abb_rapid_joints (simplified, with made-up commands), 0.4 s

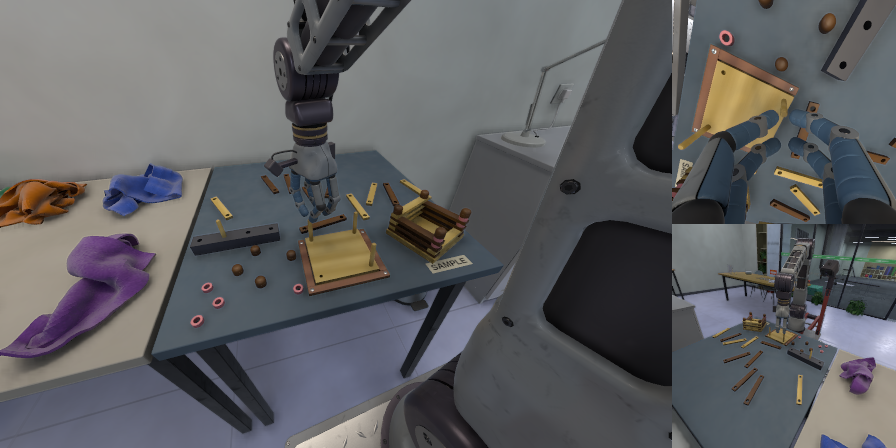R joints -9 2 117 0 60 -13, 719 66 93, 0 0 -100, 92 38 0, 11, tips 19 -13 147, 18 14 147, -18 13 147, -18 -12 147. Torso joints 192. Base. Head -20 39. Camera 330 161 375, 73 -27 -63, -34 -94 0
MoveAbsJ [-9.4,2.4,117.1,0.1,60.4,-13.2], v10, fine, tool0;
g_MoveTo 10.8;
Set_thumb [18.5,-12.9,146.5];
Set_index [18.4,13.9,146.5];
Set_middle [-18.4,12.6,146.8];
Set_ring [-18.4,-12.0,147.0];
Set_torso [192.1];
Set_base [0.0,0.0,0.0];
Set_head [-20.1,38.9];

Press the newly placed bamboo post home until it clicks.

MoveAbsJ [-9.3,2.6,117.4,0.1,60.0,-13.2], v10, fine, tool0;
g_MoveTo 0.0;
Set_thumb [18.5,-5.0,146.5];
Set_index [18.4,6.3,146.6];
Set_middle [-18.4,5.0,146.9];
Set_ring [-18.4,-4.5,147.0];
